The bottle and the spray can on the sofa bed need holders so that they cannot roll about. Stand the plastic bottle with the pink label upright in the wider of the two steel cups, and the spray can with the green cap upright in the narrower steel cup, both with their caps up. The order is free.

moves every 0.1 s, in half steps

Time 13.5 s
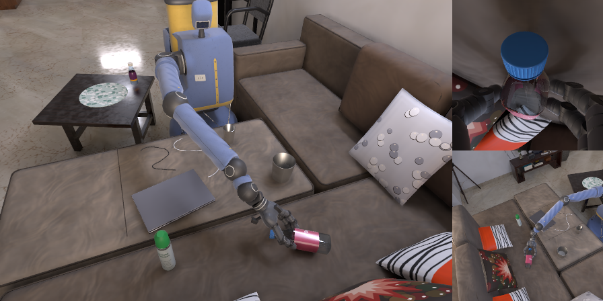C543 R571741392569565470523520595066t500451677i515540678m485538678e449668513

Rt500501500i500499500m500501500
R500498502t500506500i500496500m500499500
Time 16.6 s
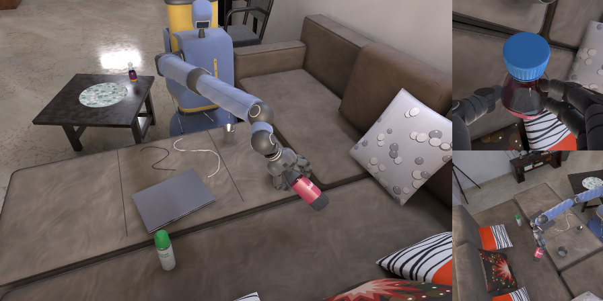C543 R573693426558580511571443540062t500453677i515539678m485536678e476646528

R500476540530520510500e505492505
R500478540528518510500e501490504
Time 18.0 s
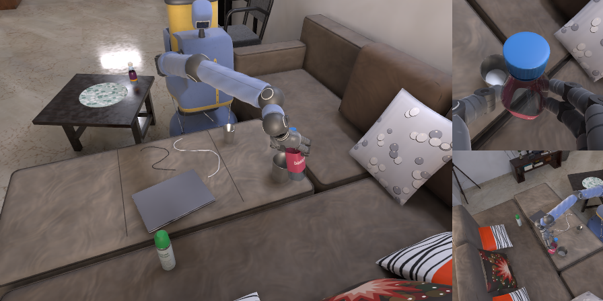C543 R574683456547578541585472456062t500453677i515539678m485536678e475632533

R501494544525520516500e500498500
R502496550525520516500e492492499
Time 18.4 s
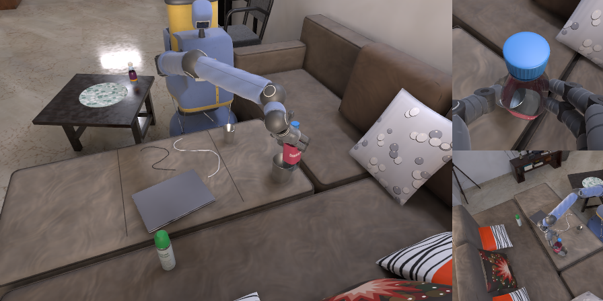C543 R575683468544576549579493439062t500453677i515539678m485536678e471627534

R503500570514512510500
R503502562507506505500
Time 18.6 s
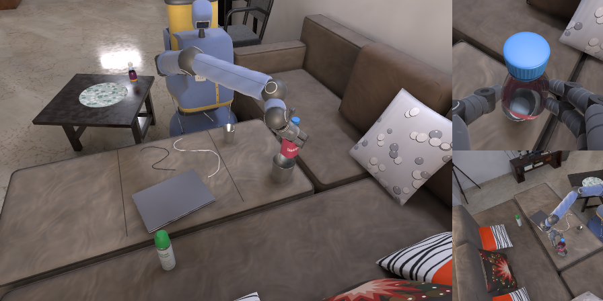C543 R575683475543575551576500435062t500453677i515539678m485536678e467625533

R501500536
hold
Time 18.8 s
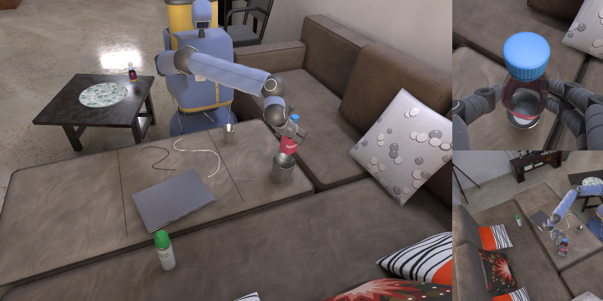C543 R575683480543574551575502434062t500453677i515539678m485536678e464624532

hold
hold
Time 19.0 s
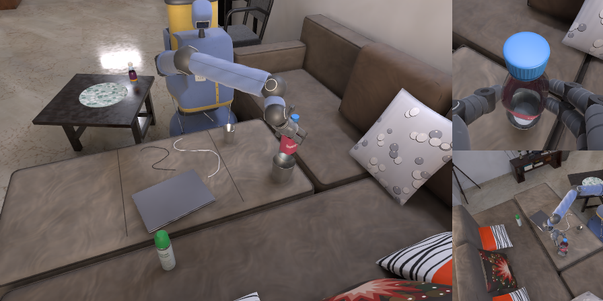C543 R575684480543574551575502434062t500453677i515539678m485536678e464624532

R496514503
R492536503
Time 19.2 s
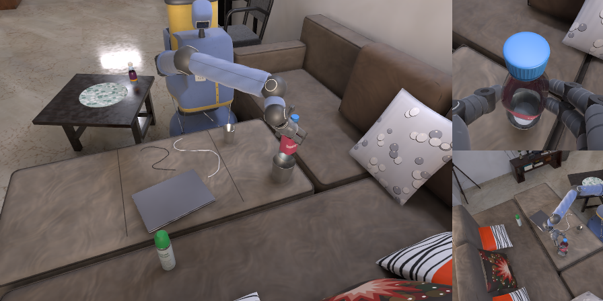C543 R575685480543574551575502434062t500453677i515539678m485536678e463625532

R494554501500500498500
R498566502
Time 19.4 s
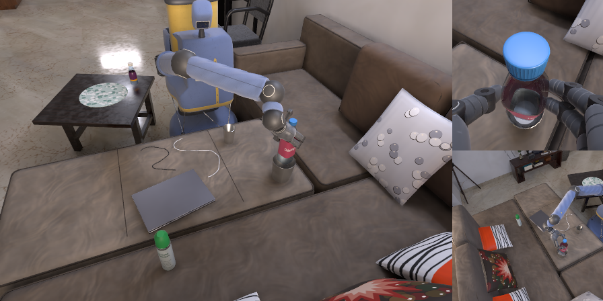C543 R574691480543574551576501434062t500453677i515539678m485536678e461628529

R500572502
R503570504
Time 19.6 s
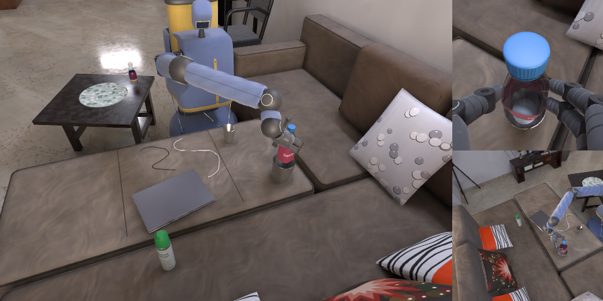C543 R574699480543574551576501435062t500453677i515539678m485536678e459633526

R500568502
R498564502
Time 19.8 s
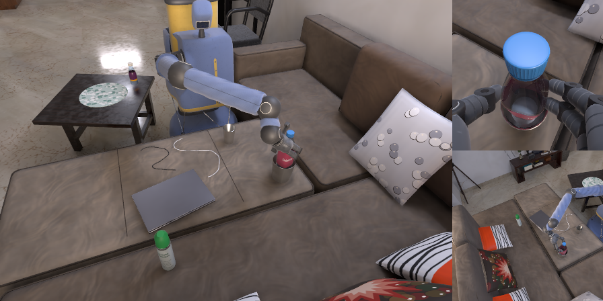C543 R574707480543574551576501435062t500453677i515539678m485536678e457638523

R500552502
R500536502
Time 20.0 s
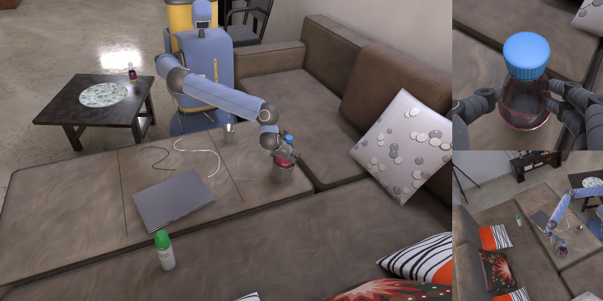C543 R574713480543574551576501434062t500453677i515539678m485536678e456642521

R500522502
R500512502
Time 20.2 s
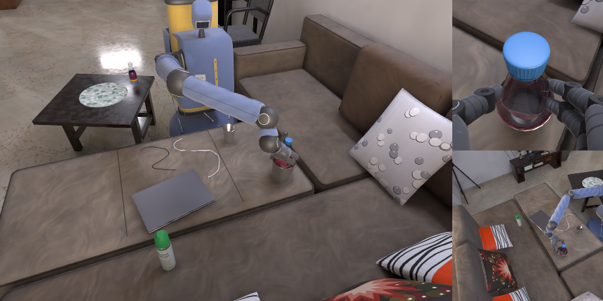C543 R574716480543574551576501435062t500453677i515539678m485536678e455644521

hold
hold
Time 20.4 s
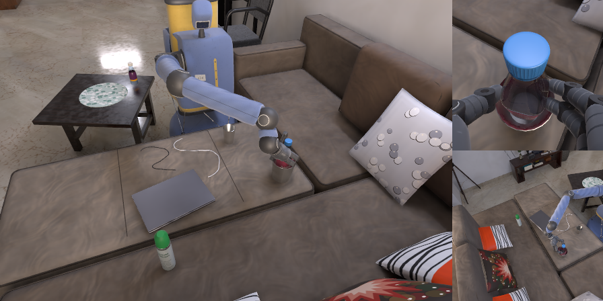C543 R574717480543574551576501434062t500453677i515539678m485536678e455645520

hold
R500500502
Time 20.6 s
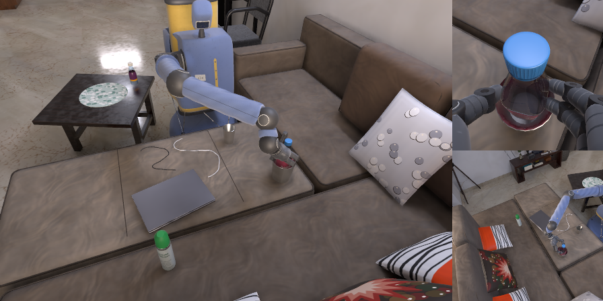C543 R574717480544574551576501434062t500453677i515539678m485536678e455645520

R500504502
R500506502
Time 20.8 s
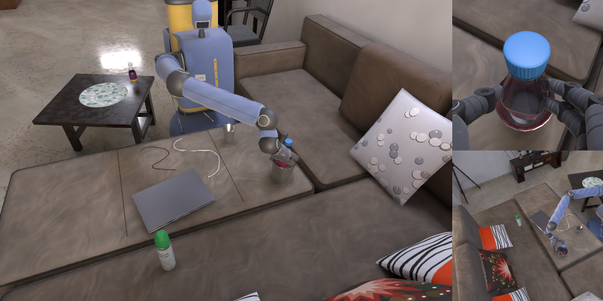C543 R574718480544574551576501434062t500453677i515539678m485536678e455645520

R500498502
hold
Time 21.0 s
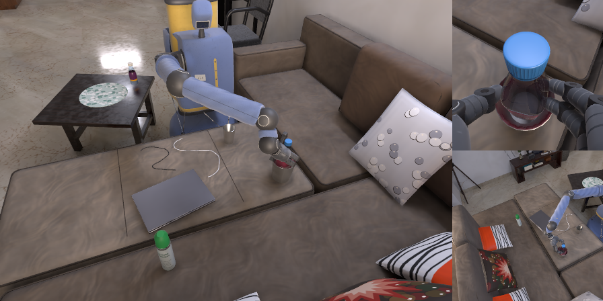C543 R574717480543574551575501434062t500453677i515539678m485536678e455645520

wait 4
Rt500508499i500493498
Rt500503500i500497500m500497500
Rt500499500i500501500m500501500
Rt500498500i500502500m500502500
R500498502t500497500i500503500m500503500
Rt500496500i500504500m500504500
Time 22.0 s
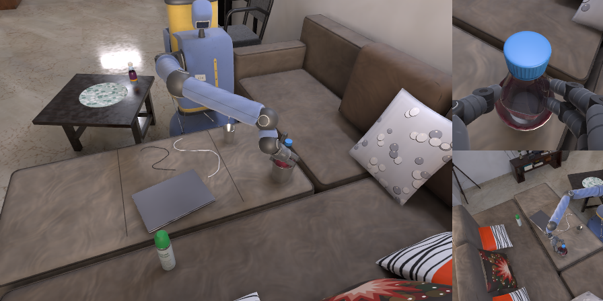C543 R574718480543574551576501434067t500451677i515542678m485538678e455645520

Rt500490500i500512500m500515500
Rt500490500i500514500m500517500
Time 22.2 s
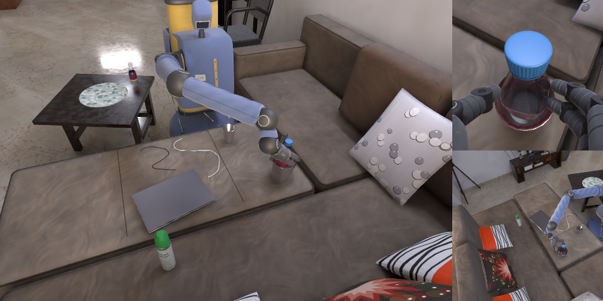C543 R574718480543574551576501434074t500447677i515545678m485542678e455645520

Rt500494500
Rt500499500
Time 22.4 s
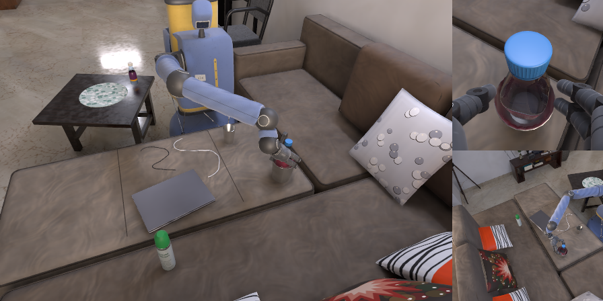C543 R574718480544574551576501434091t500441677i515554678m485554678e455645520

R500496502
R493484495
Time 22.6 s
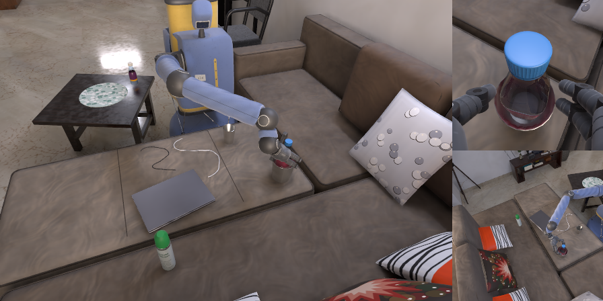C543 R574717480544574551576501434092t500441677i515556678m485556678e455645520

R483466484
R473444470
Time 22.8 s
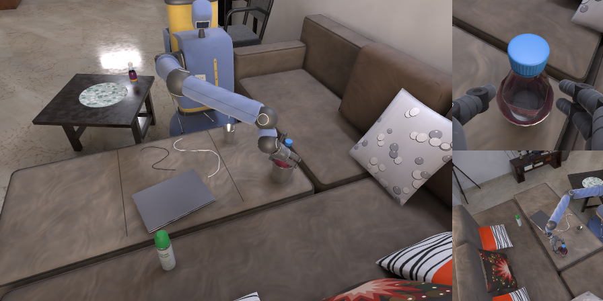C543 R572714478544574551575501434092t500442677i515556678m485556678e456643521

R464430461
R449428459496498501500
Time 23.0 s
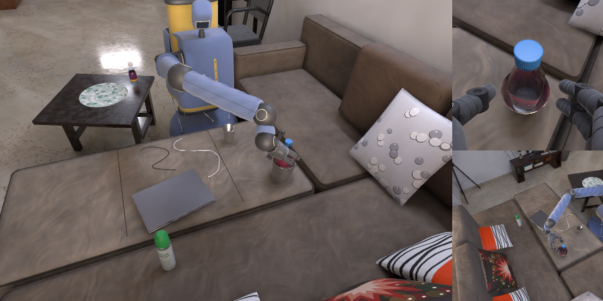C543 R568707473544574551575501434092t500442677i515556678m485556678e457638524

R434438465494498503500
R417456474491496505500
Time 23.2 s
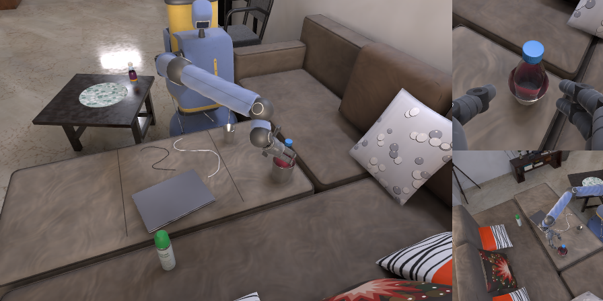C543 R561700469543575550576500435092t500442677i515556678m485556678e456631526

R405476486485494508500
R399488489479492511500
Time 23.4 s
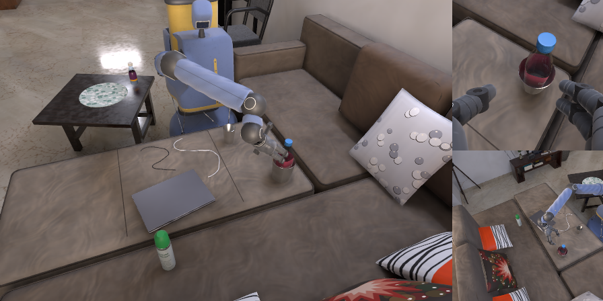C543 R551698467540579547577498437092t500442677i515556678m485556678e448625526

R399492487474490512500
R402492478470488515500
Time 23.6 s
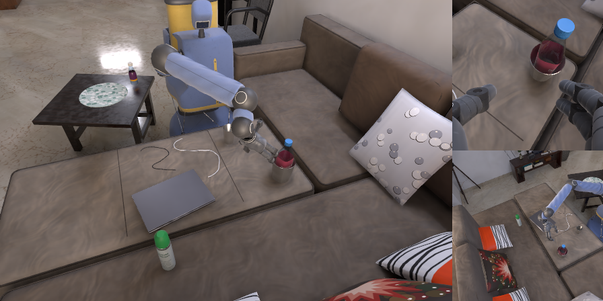C543 R539697465535584540580496440092t500442677i515556678m485556678e440619528

R404490468470488517500
R411490463470490517500
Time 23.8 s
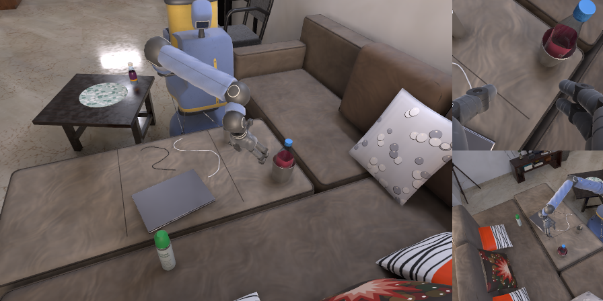C543 R529696461529590532582493444092t500442677i515556678m485556678e435612531

R413490457470490515500
R414490452468488515500e478474513
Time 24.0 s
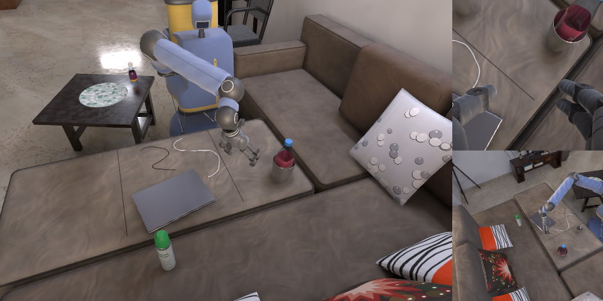C543 R518696456523595523585492448092t500442677i515556678m485556678e431607533

R416490450468488517500e479484507
R417492448468488517500
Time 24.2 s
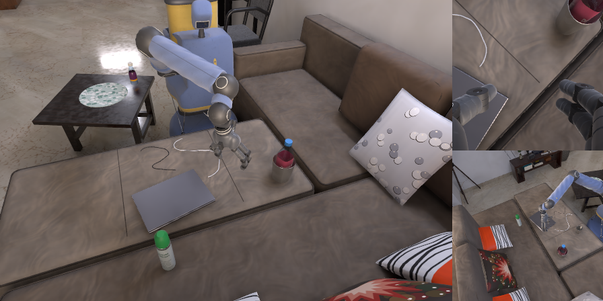C543 R509695450517598512588490453092t500442677i515556678m485556678e427605534

R419492445470488515500e468492503
R420490441470490515500e466498501
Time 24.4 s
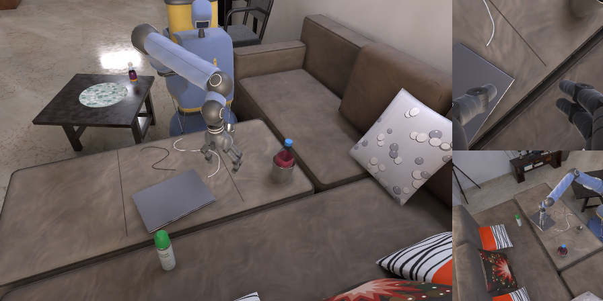C543 R499694444512599502590490458092t500442677i515556678m485556678e422603535

R422494439468490517500e464500499
R424492437468490517500e459506496
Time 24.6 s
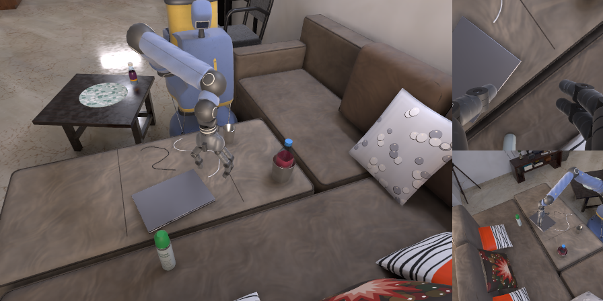C543 R490694437507599491592491462092t500442677i515556678m485556678e418603535

R427494434468488515500e456514490
R431496430468488515500e454520487
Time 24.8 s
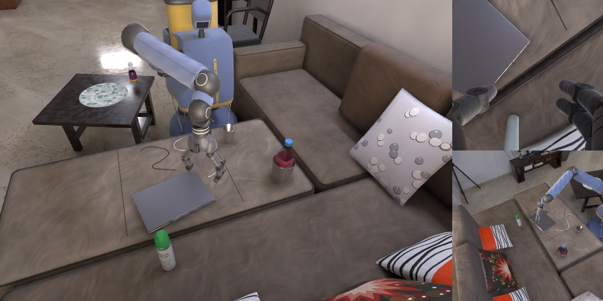C543 R482694429502598480594492468092t500442677i515556678m485556678e412604535

R434496425468490515500e457524484
R440498424468490515500e459532480
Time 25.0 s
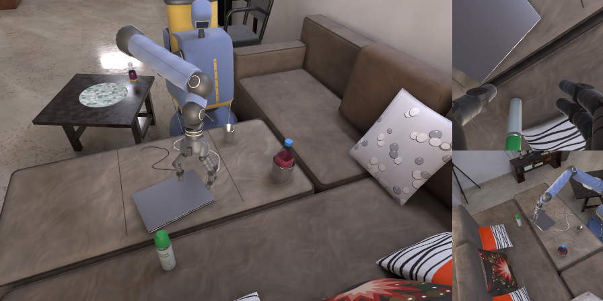C543 R474694421498595469596493472092t500442677i515556678m485556678e407605534

R443502420468490515500e456548474
R449504417470490513500e466546475
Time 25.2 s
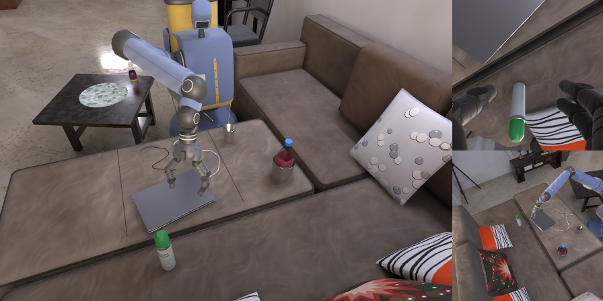C543 R467694412494591459597496477092t500442677i515556678m485556678e403610531

R452504412474490512500e474550474
R460504411479494509500e489560467
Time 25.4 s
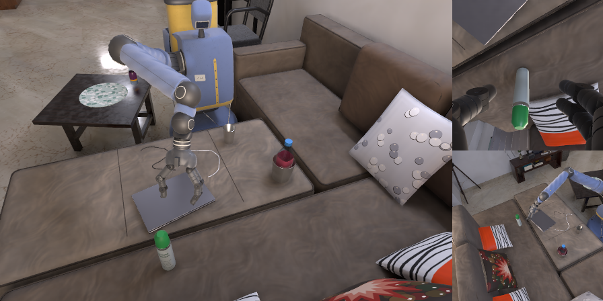C543 R462695402492586450598498481092t500442677i515556678m485556678e400614529

R464506406483496507500e503568463
R471508417
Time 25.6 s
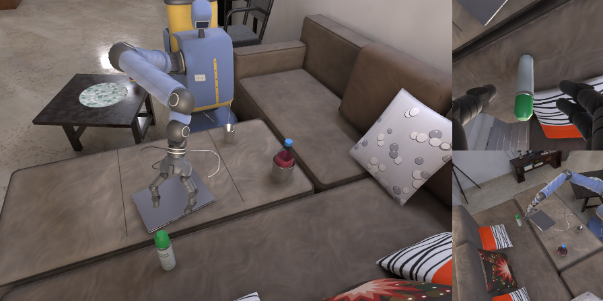C543 R457695392491583445599500483092t500442677i515556678m485556678e400620525

R480506436494498501500
R493500465
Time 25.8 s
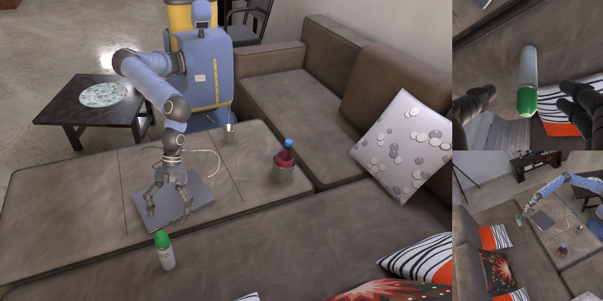C543 R455697384491583444599500484092t500442677i515556678m485556678e403624523

R498496488
R502496500
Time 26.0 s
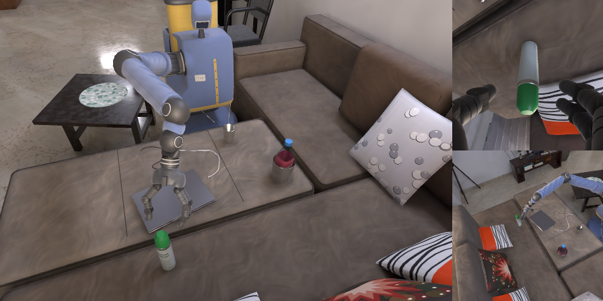C543 R454697383491582444599500484092t500442677i515556678m485556678e403625523

hold
hold
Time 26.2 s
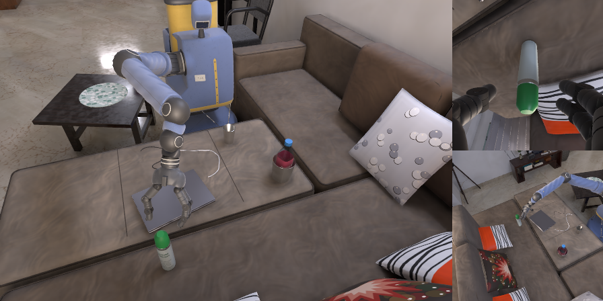C543 R454697383491582443599500484092t500442677i515556678m485556678e403625523

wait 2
R502496502
hold
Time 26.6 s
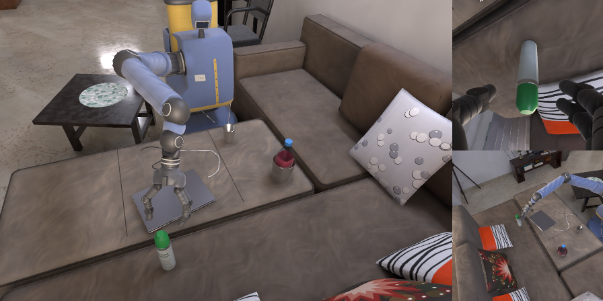C543 R455697382491582443599500484092t500442677i515556678m485556678e403625523

hold
hold
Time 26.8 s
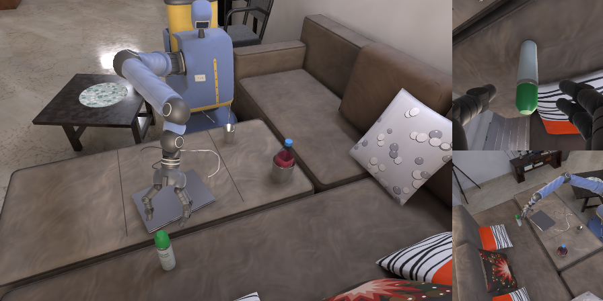C543 R455697382491582443599500484092t500442677i515556678m485556678e403625523

R500516488t500505500i500496500m500495500
R498536474500502500500e521546477
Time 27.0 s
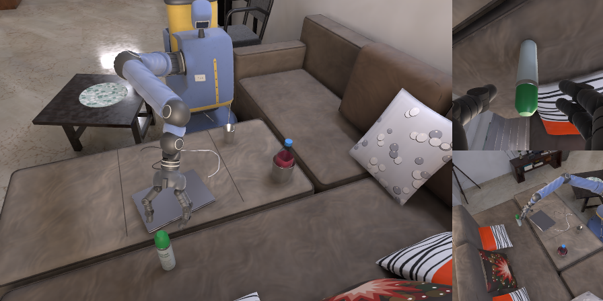C543 R455699380491582443599500483088t500444677i515555678m485554678e404626522

R495550466t500505500i500495500e524562470
R494552462t500505500i500495500m500495500
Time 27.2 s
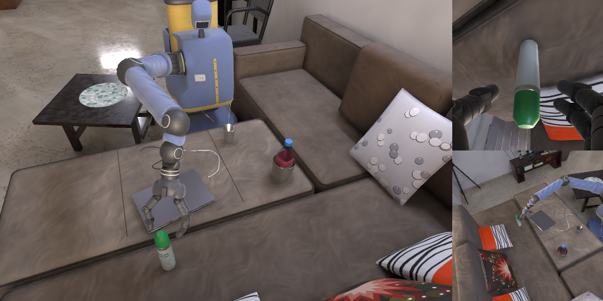C543 R454706376490582444598500483083t500447677i515552678m485551678e407632519

R494554462i500495500m500495500
R497550464t500505500i500495500m500495500
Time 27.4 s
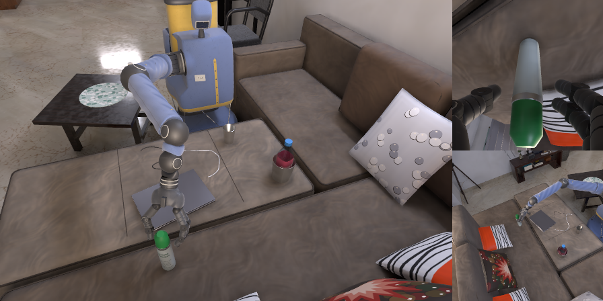C543 R453712372490582444599500483077t500449677i515549678m485548678e410638517

R496540470t500505500i500495500m500495500
R497528480t500505500i500495500m500495500
